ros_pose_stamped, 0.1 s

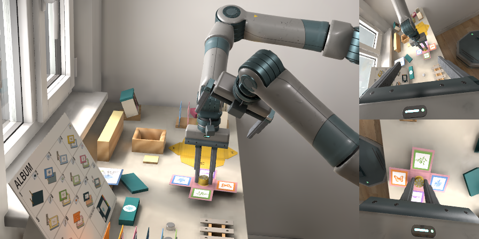R 599 -196 43, 0 0 -100, 90 -44 0, 30. L 656 57 338, -7 -73 -68, -84 41 -36, 128. Base. Camera 1131 1141 784, -29 -89 -36, -95 29 6
right_pose: {position: {x: 0.5994, y: -0.1960, z: 0.0427}, orientation: {x: 0.848, y: 0.531, z: 0.001, w: 0.001}}
right_gripper: {position: 0.0302}
left_pose: {position: {x: 0.6563, y: 0.0569, z: 0.3381}, orientation: {x: 0.424, y: -0.812, z: 0.338, w: 0.218}}
left_gripper: {position: 0.1280}
base: {forward: 0.0000, left: 0.0000, turn_left: 0.000}

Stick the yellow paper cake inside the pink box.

right_pose: {position: {x: 0.6129, y: -0.2573, z: 0.0789}, orientation: {x: 0.843, y: 0.537, z: 0.002, w: 0.001}}
right_gripper: {position: 0.0245}
left_pose: {position: {x: 0.6557, y: 0.0569, z: 0.3383}, orientation: {x: 0.424, y: -0.812, z: 0.338, w: 0.217}}
base: {forward: -0.0001, left: 0.0000, turn_left: 0.000}
